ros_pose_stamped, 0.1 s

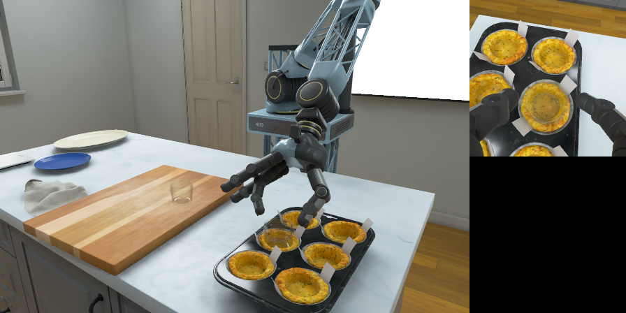R 770 364 108, 71 6 -70, 12 -99 3, 71, tips 0 -48 176, 30 124 157, 0 46 178, -30 124 157. Camera 1339 657 428, -77 -56 -30, -58 81 -1
pose: {position: {x: 0.7700, y: 0.3639, z: 0.1085}, orientation: {x: -0.921, y: -0.059, z: -0.386, w: 0.010}}
gripper: {position: 0.0710}
thumb: {thumb_x: 0.0000, thumb_y: -0.0484, thumb_z: 0.1755}
index: {index_x: 0.0303, index_y: 0.1240, index_z: 0.1575}
middle: {middle_x: 0.0000, middle_y: 0.0459, middle_z: 0.1778}
ring: {ring_x: -0.0303, ring_y: 0.1240, ring_z: 0.1575}

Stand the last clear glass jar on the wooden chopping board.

pose: {position: {x: 0.7742, y: 0.3643, z: 0.0872}, orientation: {x: -0.921, y: -0.055, z: -0.386, w: 0.008}}
gripper: {position: 0.0662}
thumb: {thumb_x: 0.0000, thumb_y: -0.0444, thumb_z: 0.1755}
index: {index_x: 0.0303, index_y: 0.1220, index_z: 0.1585}
middle: {middle_x: 0.0000, middle_y: 0.0399, middle_z: 0.1778}
ring: {ring_x: -0.0303, ring_y: 0.1220, ring_z: 0.1585}
